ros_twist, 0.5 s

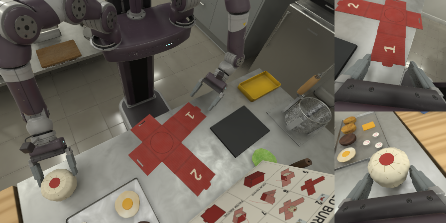R 477 -524 58, 81 -10 -58, -12 -99 1, 92. L 426 93 47, 22 -71 -67, -95 -30 1, 94. Base. Camera 744 -300 714, -43 29 -85, 47 88 6

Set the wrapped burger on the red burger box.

right_twist: {linear: {x: -0.004, y: 0.192, z: 0.030}, angular: {x: 0.01, y: 0.00, z: 0.32}}
right_gripper: {position: 0.082}
left_twist: {linear: {x: 0.000, y: 0.000, z: 0.000}, angular: {x: 0.00, y: 0.00, z: 0.00}}
left_gripper: {position: 0.094}
cmd_vel: {linear: {x: 0.000, y: 0.000}, angular: {z: 0.000}}
